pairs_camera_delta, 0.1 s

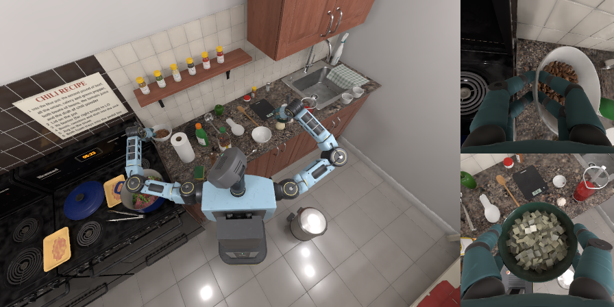R 320 -233 1105, 5 -6 100, 100 -4 -5, 104, tips 19 -59 132, 19 61 131, -19 57 132, -19 -55 132. L -538 -123 1261, 2 -1 100, 81 -58 -2, 0, tips 18 7 130, 19 -8 130, -19 -10 129, -19 4 129. Base. Camera 1186, -7 -53 -85

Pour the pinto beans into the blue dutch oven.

R: position x=+0 y=+0 z=-1 rotation rx=+0.1 ry=-0.1 rz=+0.0 grip=-15 thumb thumb_x=-2 thumb_y=+33 thumb_z=+2 index index_x=+3 index_y=-55 index_z=-2 middle middle_x=+3 middle_y=-47 middle_z=-2 ring ring_x=+3 ring_y=+41 ring_z=-2 | L: position x=+9 y=-12 z=-66 rotation rx=+1.4 ry=+5.4 rz=+4.2 thumb thumb_x=+1 thumb_y=-24 thumb_z=-16 index index_x=+0 index_y=+35 index_z=-26 middle middle_x=+0 middle_y=+32 middle_z=-21 ring ring_x=+0 ring_y=-31 ring_z=-23
